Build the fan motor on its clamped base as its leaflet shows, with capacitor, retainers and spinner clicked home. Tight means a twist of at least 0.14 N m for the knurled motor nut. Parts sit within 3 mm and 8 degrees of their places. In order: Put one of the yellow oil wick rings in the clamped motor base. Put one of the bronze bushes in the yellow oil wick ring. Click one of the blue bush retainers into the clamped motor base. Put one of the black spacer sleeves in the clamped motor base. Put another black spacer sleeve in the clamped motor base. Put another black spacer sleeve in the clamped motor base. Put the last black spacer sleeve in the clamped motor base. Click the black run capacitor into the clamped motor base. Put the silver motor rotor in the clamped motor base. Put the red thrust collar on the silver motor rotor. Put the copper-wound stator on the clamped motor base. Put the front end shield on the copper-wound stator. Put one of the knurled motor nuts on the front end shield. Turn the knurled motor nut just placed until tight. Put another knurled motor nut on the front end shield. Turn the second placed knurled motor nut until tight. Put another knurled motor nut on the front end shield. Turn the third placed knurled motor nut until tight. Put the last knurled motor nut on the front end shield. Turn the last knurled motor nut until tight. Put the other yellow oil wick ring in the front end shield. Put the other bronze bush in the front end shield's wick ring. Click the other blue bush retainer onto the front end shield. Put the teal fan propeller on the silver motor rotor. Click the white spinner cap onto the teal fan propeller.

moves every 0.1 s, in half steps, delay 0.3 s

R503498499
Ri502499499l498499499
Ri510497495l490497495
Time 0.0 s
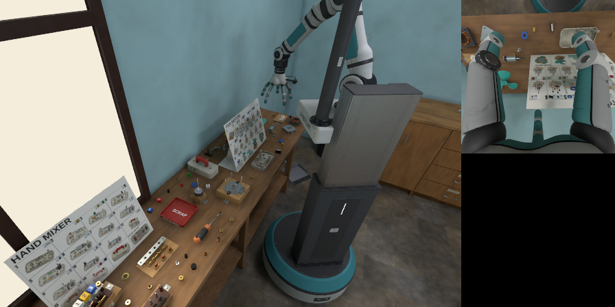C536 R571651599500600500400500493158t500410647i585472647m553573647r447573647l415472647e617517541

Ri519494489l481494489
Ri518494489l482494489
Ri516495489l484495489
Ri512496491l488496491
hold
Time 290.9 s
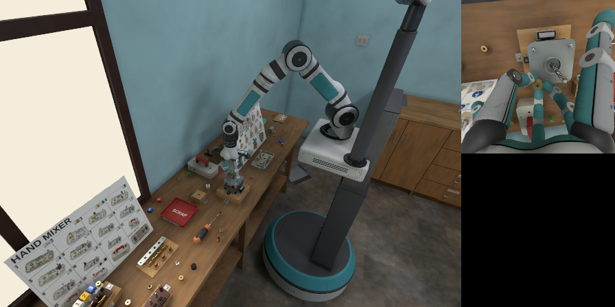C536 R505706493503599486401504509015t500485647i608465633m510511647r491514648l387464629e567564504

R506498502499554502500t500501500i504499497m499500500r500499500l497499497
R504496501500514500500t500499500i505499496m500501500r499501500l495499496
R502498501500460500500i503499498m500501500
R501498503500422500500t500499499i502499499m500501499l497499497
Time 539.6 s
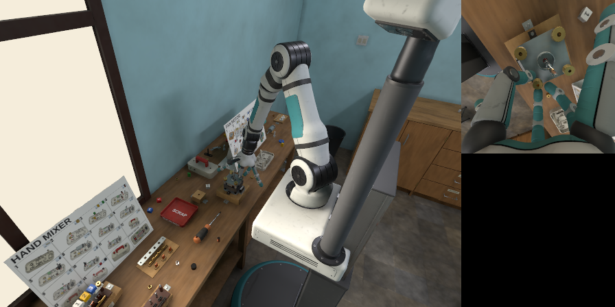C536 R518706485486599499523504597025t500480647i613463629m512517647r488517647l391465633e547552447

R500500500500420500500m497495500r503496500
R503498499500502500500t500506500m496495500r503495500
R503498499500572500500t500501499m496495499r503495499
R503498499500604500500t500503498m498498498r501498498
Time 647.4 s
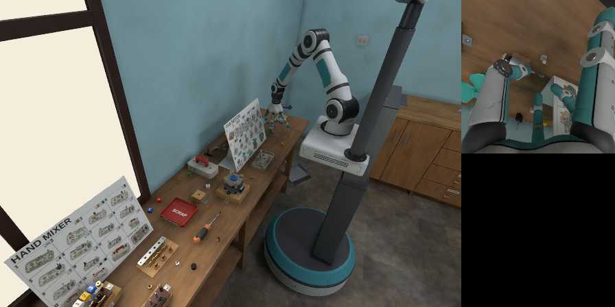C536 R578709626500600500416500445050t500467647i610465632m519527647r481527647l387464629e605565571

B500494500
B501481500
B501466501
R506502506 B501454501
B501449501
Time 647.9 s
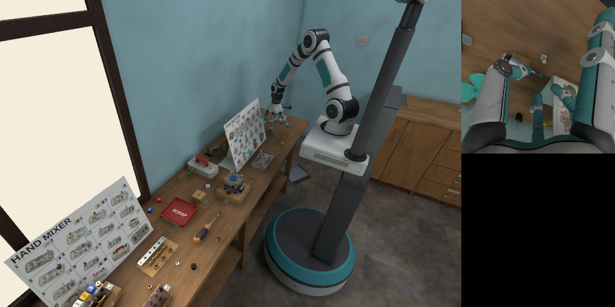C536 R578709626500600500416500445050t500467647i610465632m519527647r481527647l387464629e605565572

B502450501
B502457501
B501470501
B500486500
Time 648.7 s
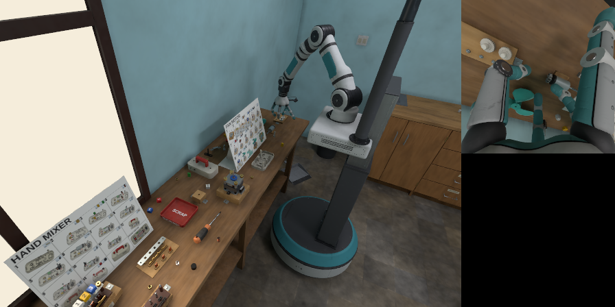C536 R594710655500600499417499445050t500467647i610465632m519527647r481527647l387464629e621565600

hold
hold
hold
R482498509
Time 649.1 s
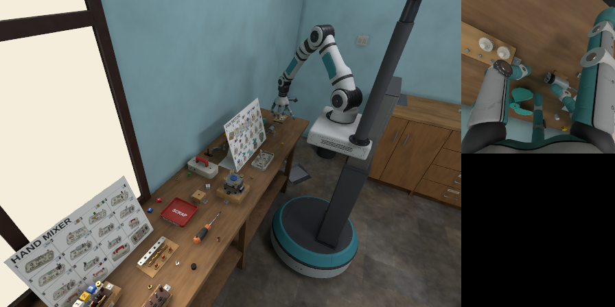C536 R593710654500600500417500445050t500467647i610465632m519527647r481527647l387464629e620565600

R461500522
R438502534
R421500545
R406500552
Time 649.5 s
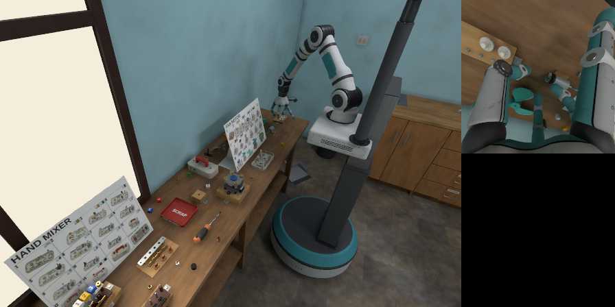C536 R592709655500600500417500445050t500467647i610465632m519527647r481527647l387464629e620566600

R401502555
R404502552
R413500548
R434498539
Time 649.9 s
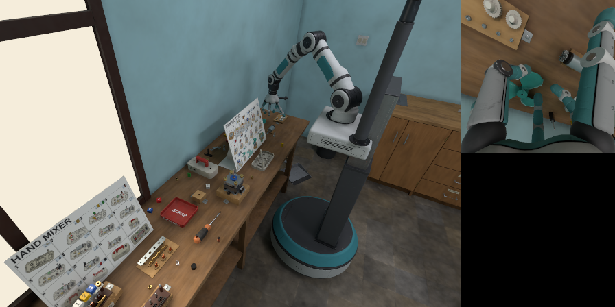C536 R574710665500600500417500445050t500467647i610465632m519527647r481527647l387464629e612575604

R454498524
R477498511
hold
hold
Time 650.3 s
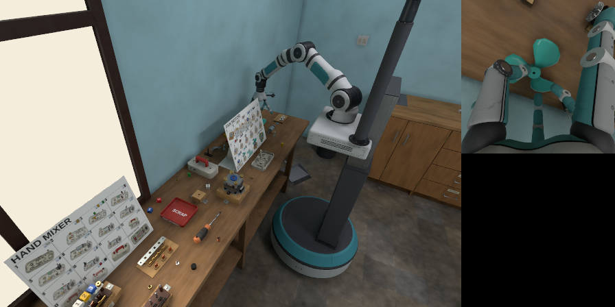C536 R555711676501600499417500445050t500467647i610465632m519527647r481527647l387464629e603589609

hold
R501518503
R501538503
R502550501500502500500
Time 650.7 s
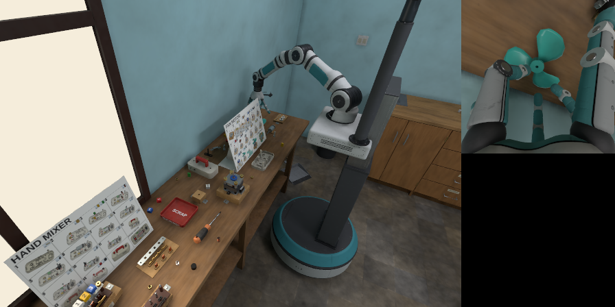C536 R552711678500600500417500445050t500467647i610465632m519527647r481527647l387464629e602591609

R500548500
R501542498
R503534499
R503526499
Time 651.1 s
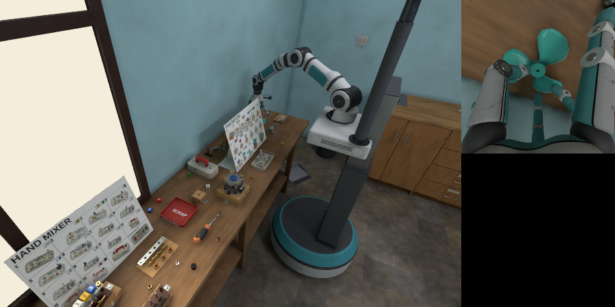C536 R552718678500600500416500445050t500467647i610465632m519527647r481527647l387464629e601596611

R501520498
R501516498
R503512499
R502506501
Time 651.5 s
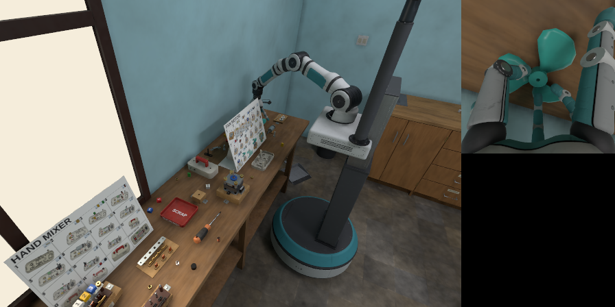C536 R552726678500600500416500446050t500467647i610465632m519527647r481527647l387464629e600602612

hold
R501498498
Rt500502500m499498500r501499500
Rt500505500m497496500r503496500
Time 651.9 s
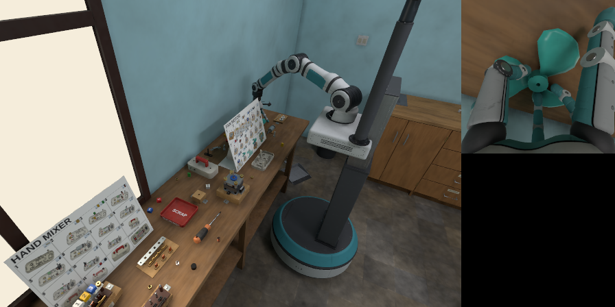C536 R552730679500600500416500446050t500467647i610465632m519527647r481527647l387464629e599604613

Rt500505500m497496500
Rt500505500m497496500r503496500
Rt500505500m497496500r503496500
Rt500505500m497496500r503496500
Rt500505500m497495500r503496500
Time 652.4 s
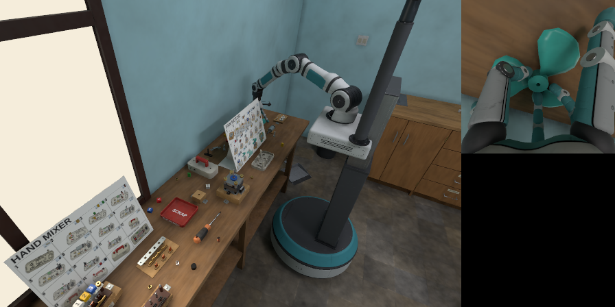C536 R552730678500600500416500446043t500471647i610465632m517524647r483524647l387464629e599604613

Rt500501500m499499500r500499500
Rt500505497i502499498m497496497r502497498l502500501
Rt500509495i499500500m495493495r505494496l505501505
Rt500512494i496501503m494491495r506492495l506502505
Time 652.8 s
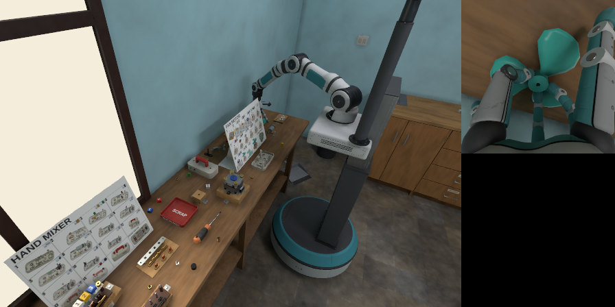C536 R552729678500600500416500446035t500475648i610465632m515521648r485521647l387464629e599604613

Ri495501504l506502505
Ri496501503l506502505
Ri498501502l506502505
Rl506502504
R501496498i499500500l506502504
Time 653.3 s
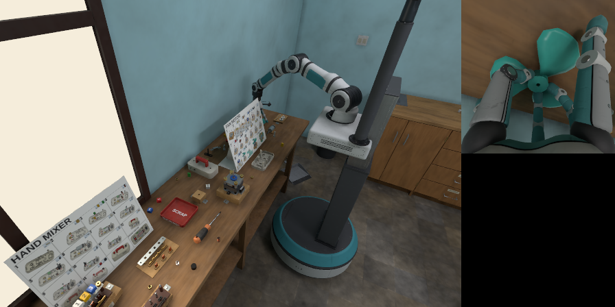C536 R552730678500600500416500446032t500476646i602467638m514520646r486520646l394465635e599604613

R501488498l506502504
R503480499i498500501l507502504
R503474499i495502503
R503468499
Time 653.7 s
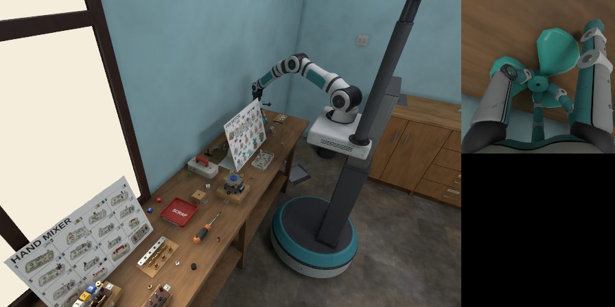C536 R552729678500600500416500446032t500476646i599468640m514520646r486520646l401468640e599604613

R501460498l504501502
R500450500i497501502l504501502
R501434498
R503418499
